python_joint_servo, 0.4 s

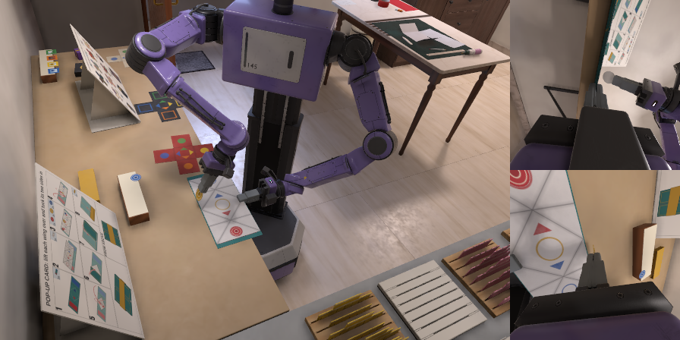R joints 94 17 55 107 36 96 28, 444 -105 878, 32 -36 -88, 57 -66 48, 0. L joints 38 36 67 90 -115 64 37, 380 6 801, 66 -75 0, 0 0 100, 1. Torso joints 829. Base. Camera 1204 221 1726, -72 -16 -68, -29 95 8
right.servo_j([1.643, 0.299, 0.960, 1.876, 0.628, 1.668, 0.495])
right.gripper.move(0.000)
left.servo_j([0.669, 0.632, 1.176, 1.579, -2.005, 1.111, 0.651])
left.gripper.move(0.001)
torso.move(0.829)
base.move(0.000, 0.000, 0.000)

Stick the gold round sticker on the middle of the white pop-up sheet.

right.servo_j([1.537, 0.229, 1.060, 1.766, 0.717, 1.604, 0.477])
left.gripper.move(0.000)
